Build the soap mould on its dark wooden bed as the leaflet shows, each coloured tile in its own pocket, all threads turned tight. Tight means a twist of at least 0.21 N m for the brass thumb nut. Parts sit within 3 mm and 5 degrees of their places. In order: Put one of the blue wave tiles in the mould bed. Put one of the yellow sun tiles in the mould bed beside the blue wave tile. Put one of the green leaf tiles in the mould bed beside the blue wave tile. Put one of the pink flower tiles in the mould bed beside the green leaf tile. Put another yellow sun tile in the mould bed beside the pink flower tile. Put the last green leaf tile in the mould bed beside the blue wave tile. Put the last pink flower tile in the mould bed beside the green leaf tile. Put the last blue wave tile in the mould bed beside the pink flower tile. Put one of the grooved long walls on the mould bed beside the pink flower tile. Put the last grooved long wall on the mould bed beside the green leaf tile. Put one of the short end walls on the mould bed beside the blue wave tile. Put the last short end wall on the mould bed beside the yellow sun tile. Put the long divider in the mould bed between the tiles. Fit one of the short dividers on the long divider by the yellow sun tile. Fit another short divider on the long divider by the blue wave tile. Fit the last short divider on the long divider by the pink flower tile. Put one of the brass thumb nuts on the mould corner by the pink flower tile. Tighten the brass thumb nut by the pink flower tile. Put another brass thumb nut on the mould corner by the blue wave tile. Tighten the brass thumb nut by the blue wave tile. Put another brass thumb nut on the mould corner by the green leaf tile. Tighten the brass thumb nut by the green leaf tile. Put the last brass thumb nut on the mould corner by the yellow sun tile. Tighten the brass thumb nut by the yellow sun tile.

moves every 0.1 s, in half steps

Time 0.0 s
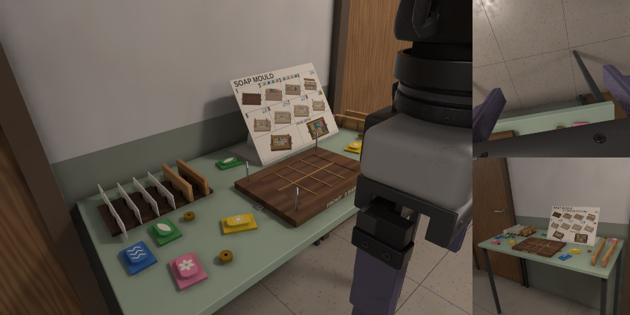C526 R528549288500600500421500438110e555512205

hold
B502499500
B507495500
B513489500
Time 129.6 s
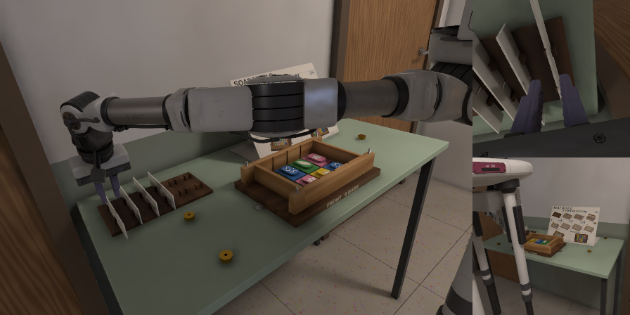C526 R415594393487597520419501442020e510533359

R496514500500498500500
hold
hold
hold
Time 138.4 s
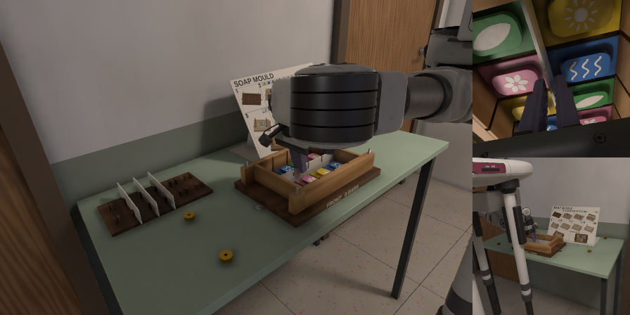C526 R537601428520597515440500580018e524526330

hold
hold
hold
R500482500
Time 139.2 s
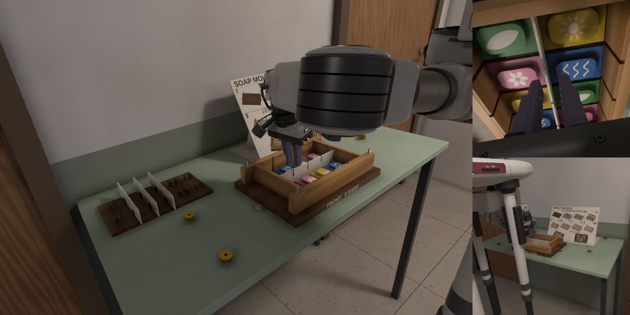C526 R529593426519597514432502573020e526520329

R380486468488452500500
R373498465488450500500e501492502
R372500465487448501500e494494510
R370500466488448502500e488492520
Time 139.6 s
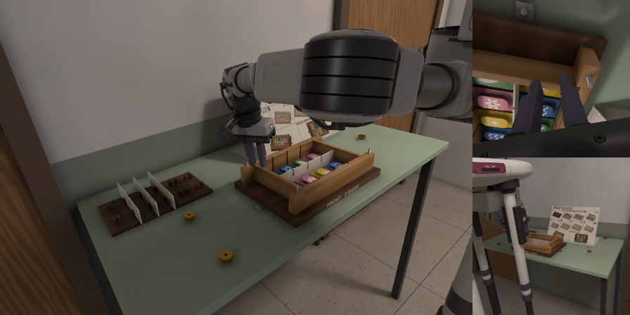C526 R507591420516598512413508549020e526518329

R370500466488448502500e486492524
R370500466489448504500e481496531
R370500466490448503500
R370500466490448503500
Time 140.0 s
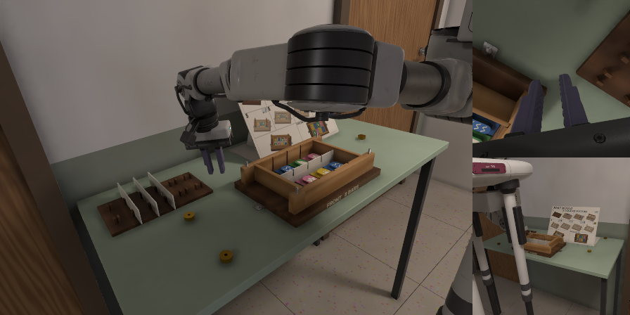C526 R476591412510599508401509507020e522517336

R373502467490448503500
R373502467491448505500
R371502468492448507500
R374504469492450507500
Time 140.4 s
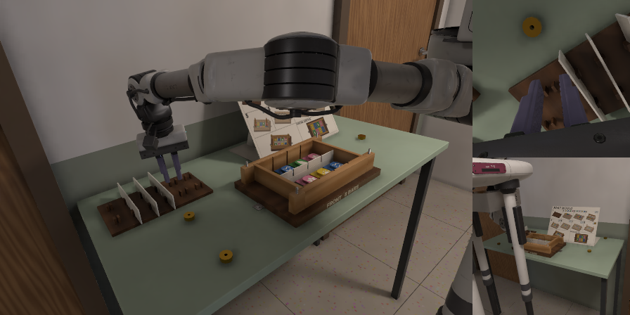C526 R449591405506600504405507470020e516519347

R381510470492452507500
R400520475494460506500
R423526481496468505500
R453530489497482504500
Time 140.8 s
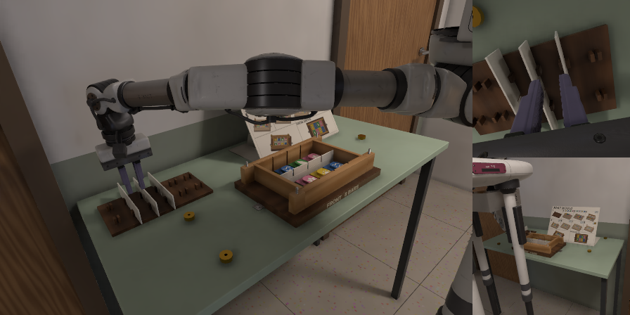C526 R429593400502600502416503445020e510527364

R477528496497492504500
R493518499
hold
hold
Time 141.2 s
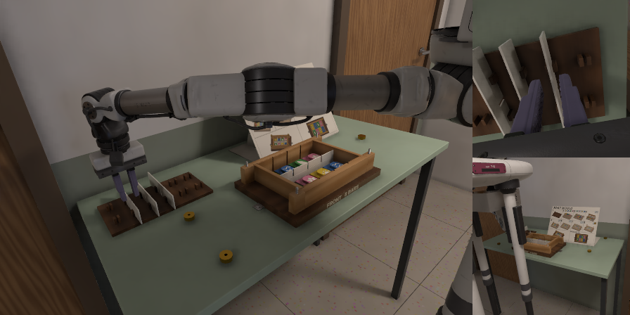C526 R425598398500600500420501440020e509530367

hold
R498516501498500501500
R498530501
R500536500498500501500
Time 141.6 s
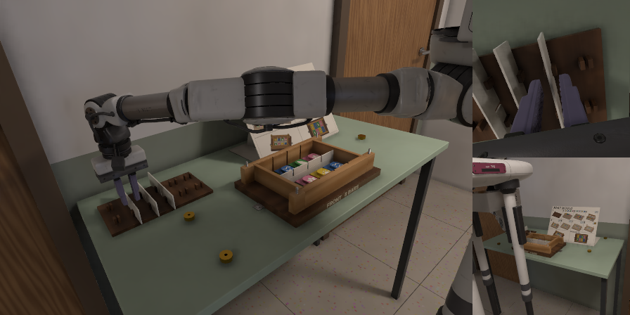C526 R424602399500600500420500440020e509532368

R499528498496500502500
R500518500
hold
hold
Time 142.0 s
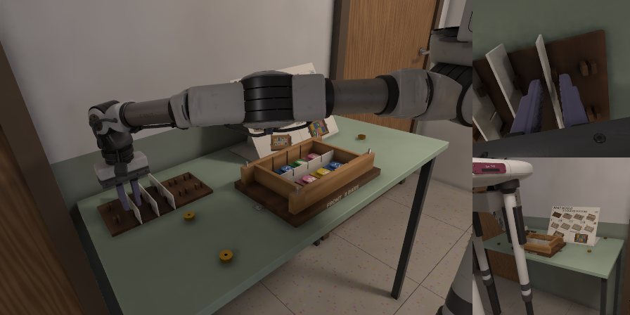C526 R424605399499600498420498440020e508533368

R499498498500500500480
hold
R500500500
hold
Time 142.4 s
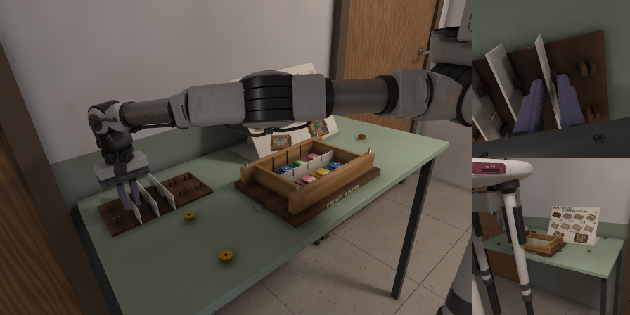C526 R424605398499600498420498440009e508533368

hold
hold
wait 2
R500484500
R502462499
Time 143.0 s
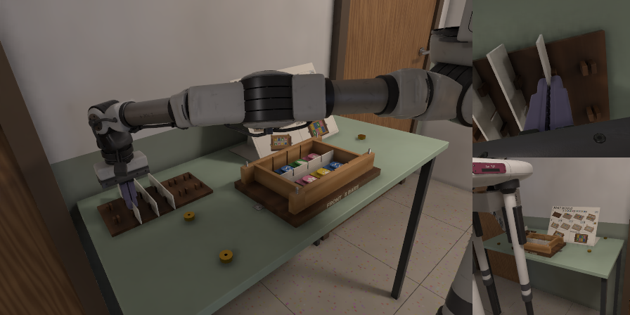C526 R424605398499600498420498440002e508533368

R508426502500506500500
R517402507500516500500
R544406514500540500500
R571430521499562498500
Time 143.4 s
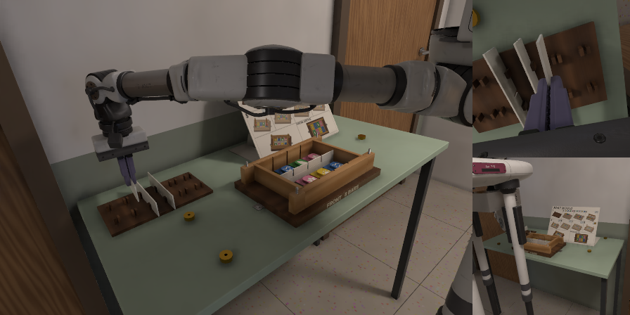C526 R429587400499600498412498452002e511522362

R585460526501576497500
R589484529501580497500
R589498529501580497500
R589502529501580497500e521492452
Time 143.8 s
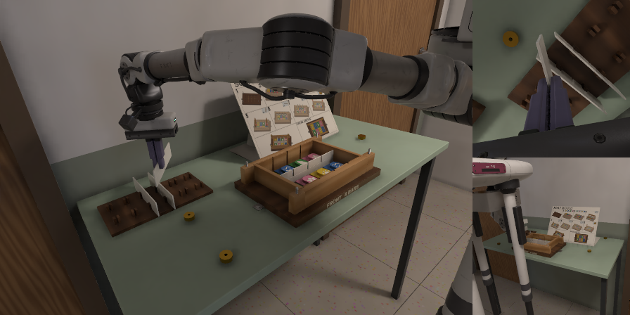C526 R447581405499600498400499506002e517513349

R589502529501582497500
R590502531501582497500
R590500531502580499500
R589500529502580499500
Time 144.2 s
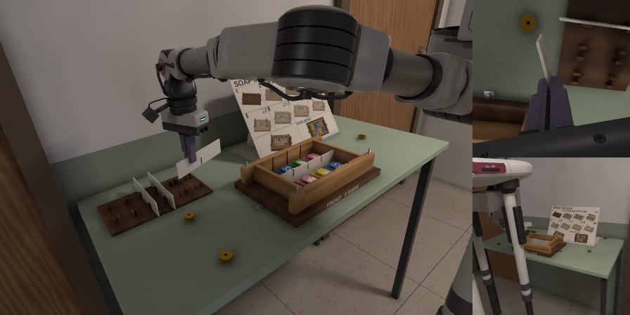C526 R466581411499600499420500560002e521512341

R589502529499580498500
R590502531499580498500
R590502531501580497500
R589502529501580497500
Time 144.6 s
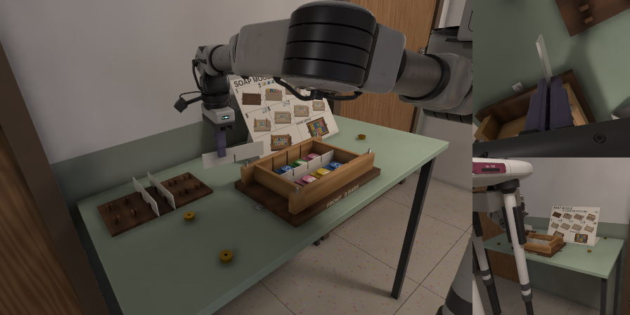C526 R485582417500600499467501594002e523511337

R589500529502580499500
R589500529502580499500
R589500529501580497500e494516501
R589502529499580498500
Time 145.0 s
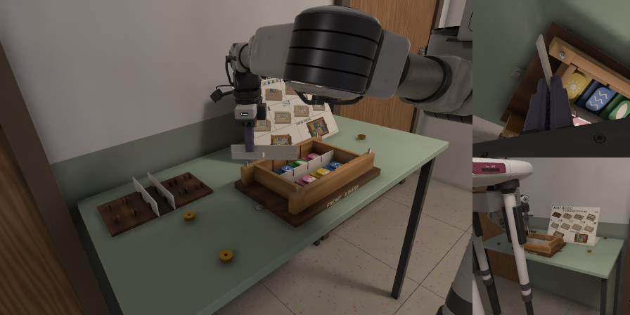C526 R504582423500600500525500597002e523513336

R586504528500578500500
R581504526502572499500
R569510522501560497500
R554518519499548498500
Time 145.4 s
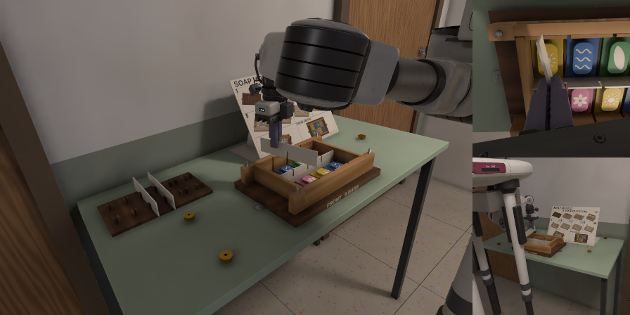C526 R521583429500600500570499572002e521515339

R534522511500530500500
R517520507502514499500
R505514502502506499500
R500506500500502500500
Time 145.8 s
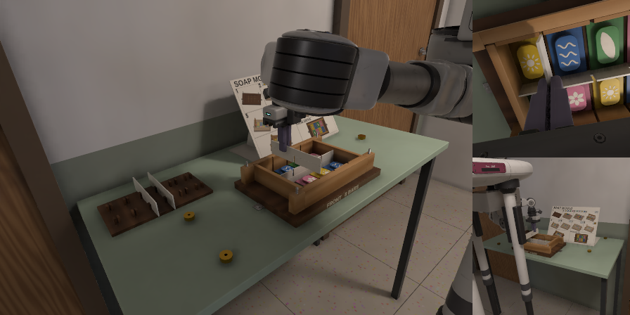C526 R525587430501600501580499560002e519518340

hold
hold
R500502500
R499506498
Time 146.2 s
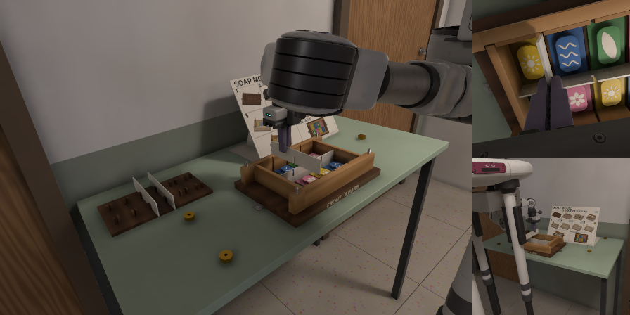C526 R525587430501600501580499560002e519518340

R499510498
R497512499
R498512501
R500512500
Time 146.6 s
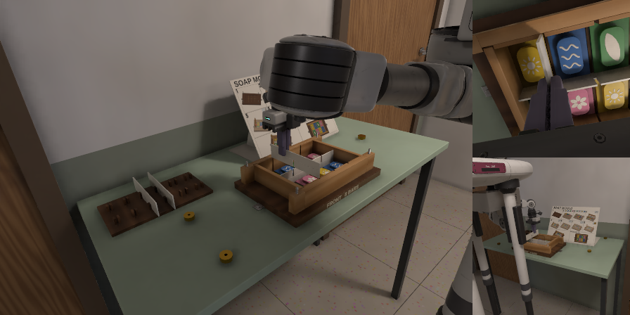C526 R525590430501600500580499560002e519519340

R500512500
R500512500
R498512501
R498512501
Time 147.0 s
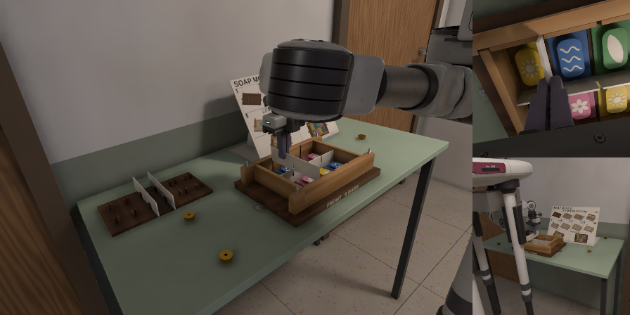C526 R525592430501600501580499560002e519520341

R498510501
R500510500
R500512500
R500514500
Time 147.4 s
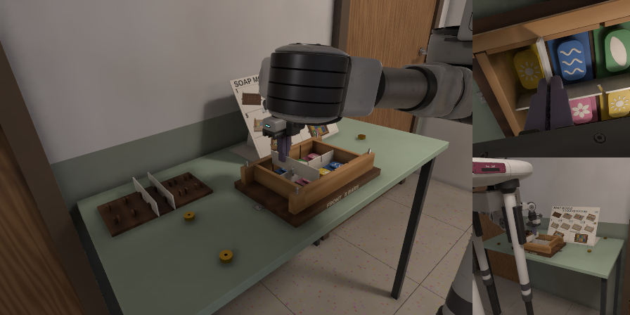C526 R525594430501600501580499560002e518521341

R500512500
R500512500
R500512500
R498512501
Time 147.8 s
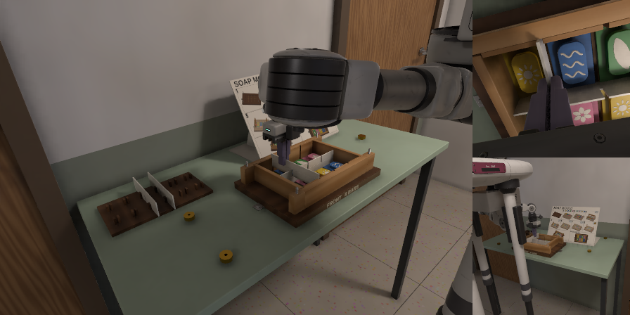C526 R525597430501600501580499560002e518523341

R498512501
R500512500
R500512500
R500512500
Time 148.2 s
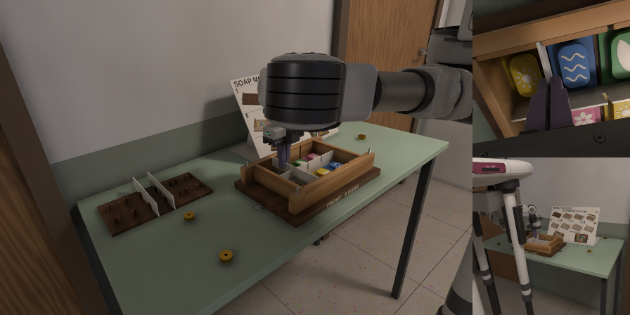C526 R525599430501600501580499560002e518524341

R500512500
R500512500
R500512500
R500508500
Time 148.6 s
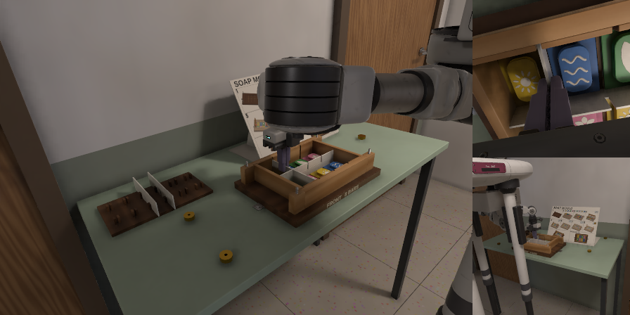C526 R525602430501600501580499560002e517525342

R500500500
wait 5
R500500500500500500513
hold
hold
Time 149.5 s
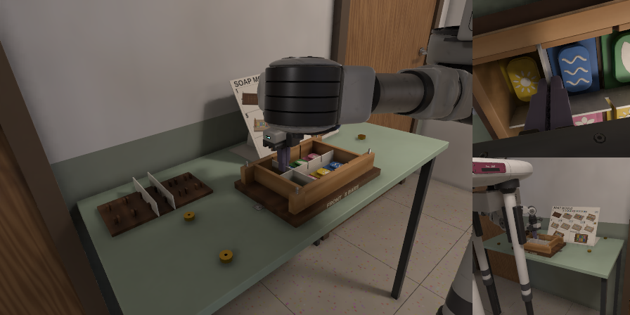C526 R525602430501600501580499560009e517525342

hold
hold
hold
hold
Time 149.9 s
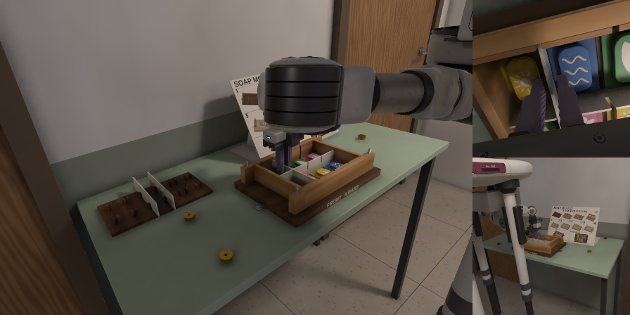C526 R525602430501600501580499560015e517525342

hold
hold
R500484500
R496464500
R477440496
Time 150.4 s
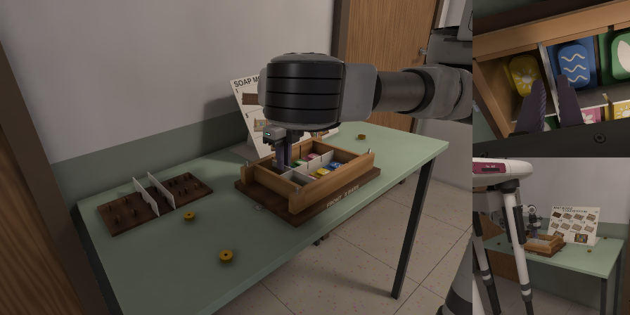C526 R525598430501600501580499560015e518523341

R455426493501500502505
R423438492
R394462490503500501500
R379484487503500501500
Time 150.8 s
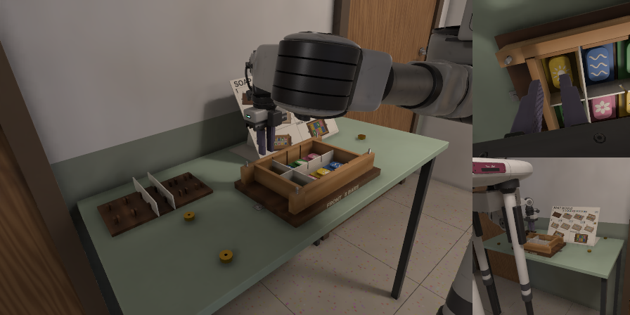C526 R513587429500600501580499560020e520519339

R373494485504500503500
R374498487505500504500
R374500487
R374502487505500504500
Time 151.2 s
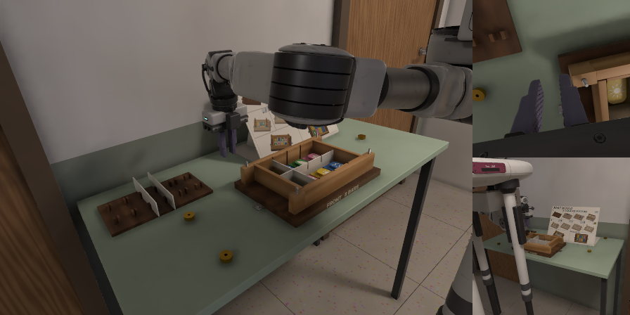C526 R483585426498600504580499560020e519522340

R374502487
R374502487503500505500
R375502489503500505500
R375502489505500504500
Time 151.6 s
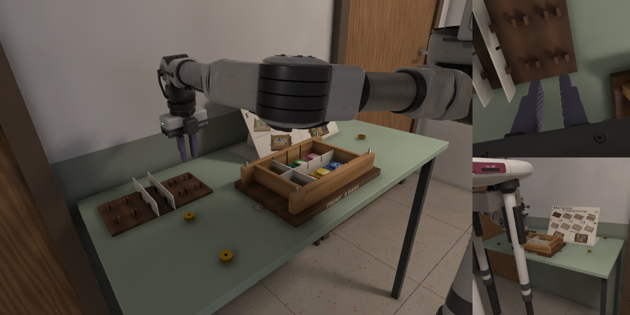C526 R457585423496600507580499560020e514525348

R374504487
R377514488503500505500
R385528490503500505500
R408544491
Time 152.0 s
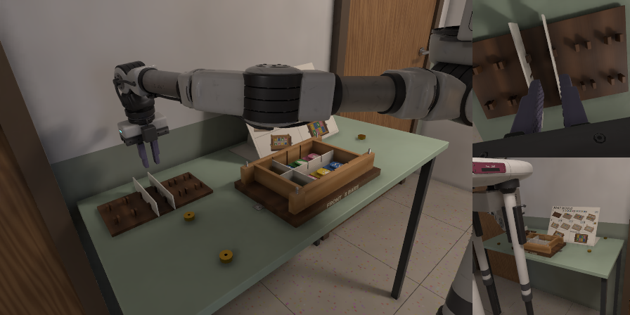C526 R431588421495599510580498560020e509530365

R435554494502500504500
R467548498
R487534501
R496518502
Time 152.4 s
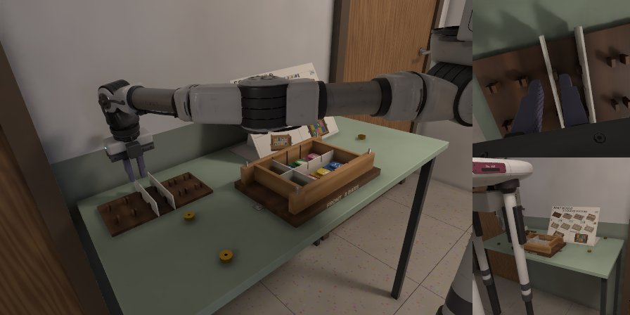C526 R422597420494599511580499560020e508536375

hold
R500502500
hold
R500502500
R500514500
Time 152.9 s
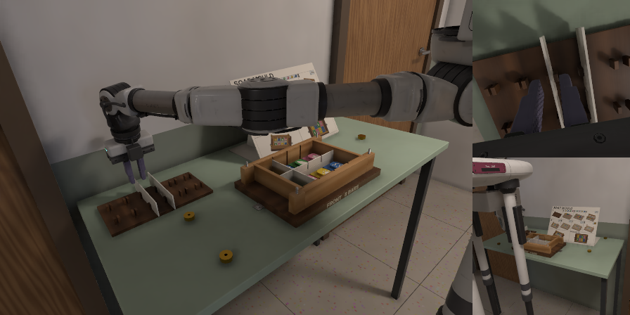C526 R422598420493599510580499560020e508537375

R500526500498500501500
R498532501
R498528501
R500516500
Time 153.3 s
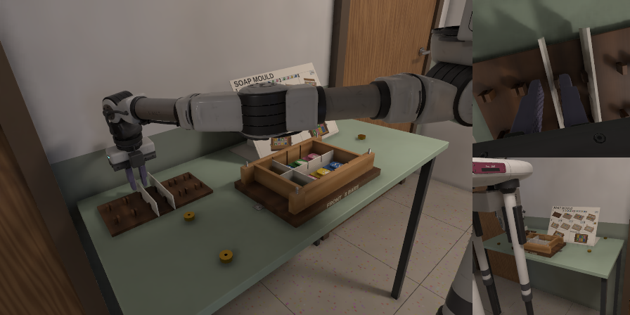C526 R422603420493599510580500560020e507539375

R500506500
hold
R500500500500500500480
hold
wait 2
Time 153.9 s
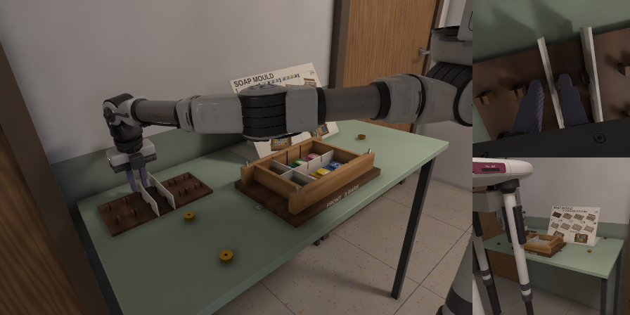C526 R422604420493599510580500560013e508540375

hold
hold
hold
hold
R500484500
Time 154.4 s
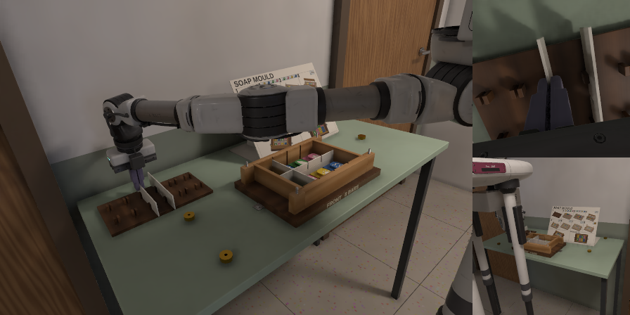C526 R422604420493599510580500560002e508540375

R503462501
R510430501
R523410504500500500500
R555410509
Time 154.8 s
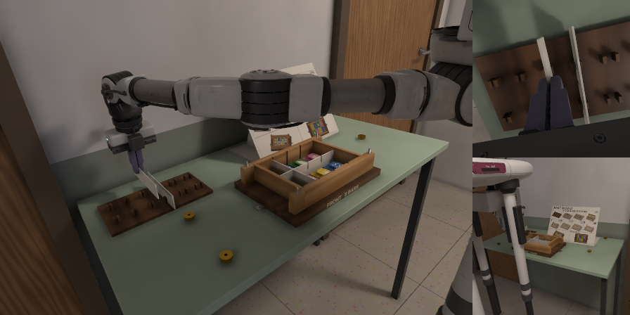C526 R425589421492599510580501560002e508533371

R588428515
R610456517
R621480520
R626496522
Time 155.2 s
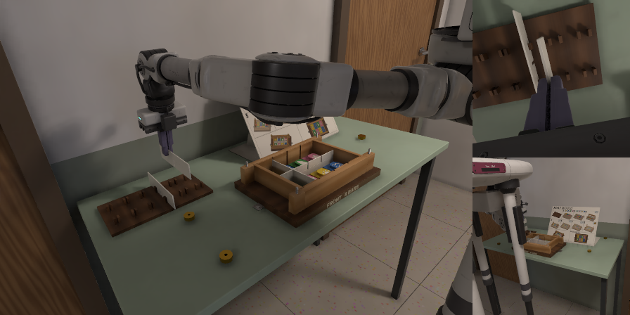C526 R449581425492599510580501560002e513524353

R626500522e522490445
R625502520e521492452
R624502523e520488462
R624500523e518486470
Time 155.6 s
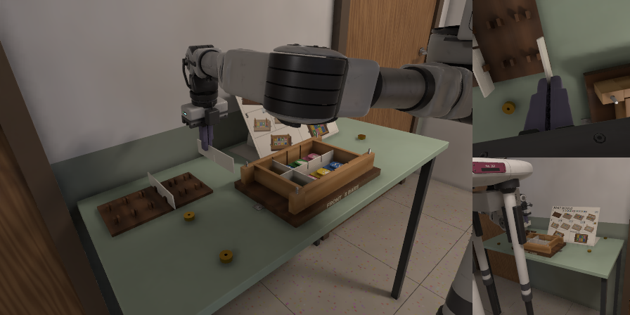C526 R475581429492599510580500560002e518521342

R626502522499500498500e514490476
R626502522e512484484
R625502525e508482493
R625500525e503486501
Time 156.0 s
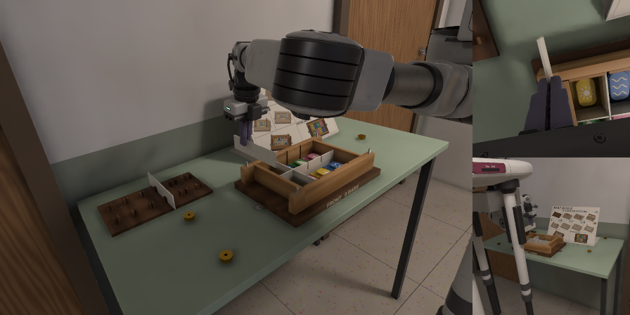C526 R498581433492599510580500560002e520518338

R625502525
R624504523
R620506523
R605512520
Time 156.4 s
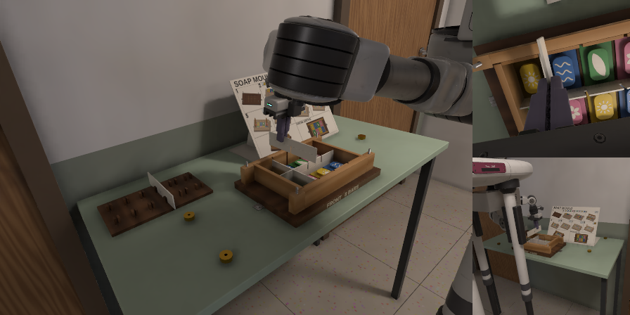C526 R527582437493599510580500560002e520514342

R584518516
R554520511
R527520508
R508514502
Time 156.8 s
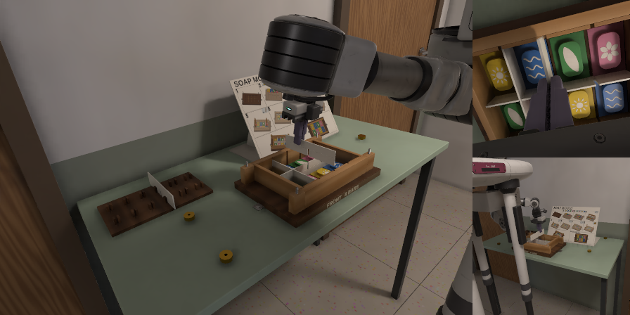C526 R537586439493599510580499560002e517514347

R503504501
hold
hold
R500502500
R500506500
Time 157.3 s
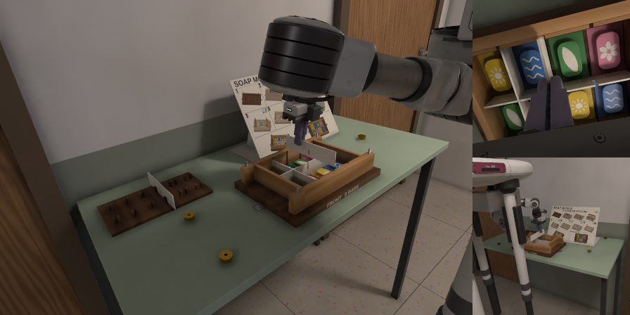C526 R537586439493599510580499560002e517514347

R500510500
R500512500
R498512501
R498510501
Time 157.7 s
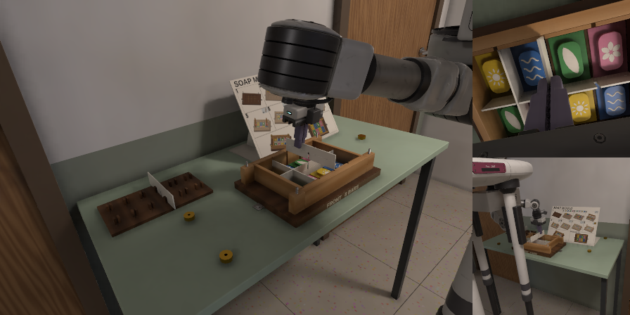C526 R537589439493599510580499560002e517515348

R500512500
R500512500
R500512500
R498512501
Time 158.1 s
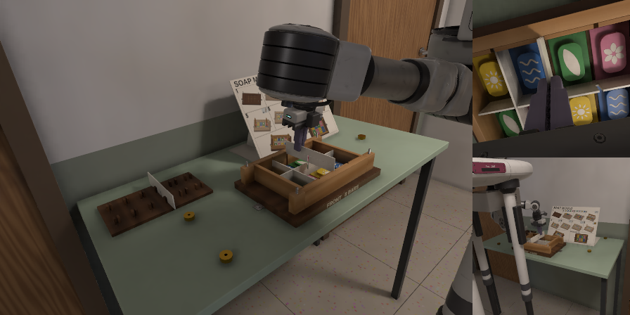C526 R537591439494599510580499560002e516516348

R500512500
R500512500
R500512500
R498510501
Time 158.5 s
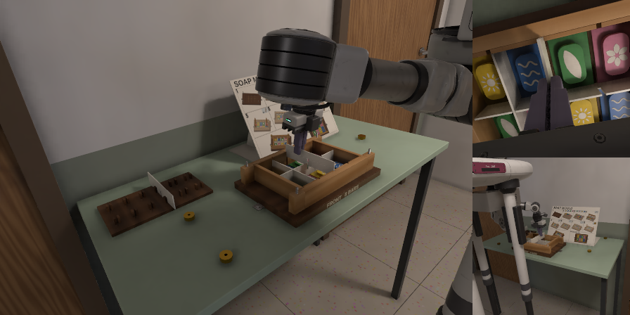C526 R537594439494599510580499560002e516518348

R500510500
R500512500
R501514502
R499512503
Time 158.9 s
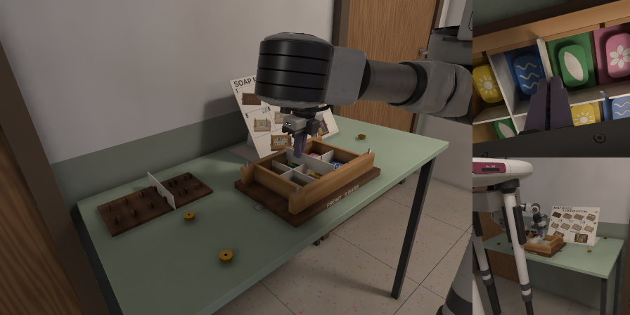C526 R537596439494599510580499560002e515519349

R500510500
R498512501
R500514500
R500512500
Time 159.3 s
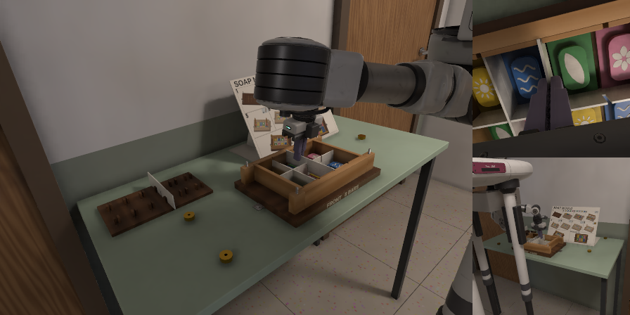C526 R537599439494599510580499560002e515520349

R500512500
R500512500
R500512500
R500508500
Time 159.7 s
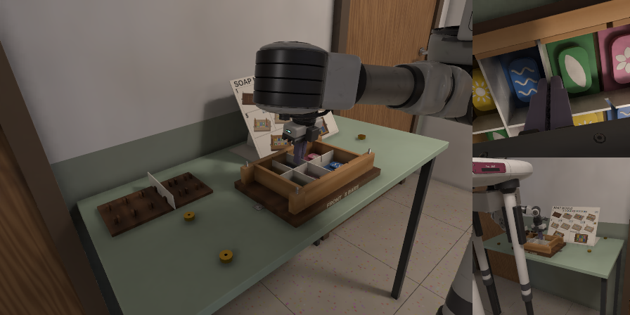C526 R537601439494599510580499560002e514521350

hold
R500500500
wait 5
R500500500500500500513
hold
hold
hold
hold
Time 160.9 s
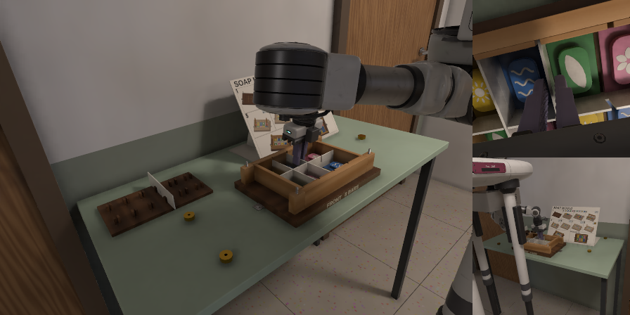C526 R537601439494599510580499560015e514521350

hold
hold
hold
R500484500
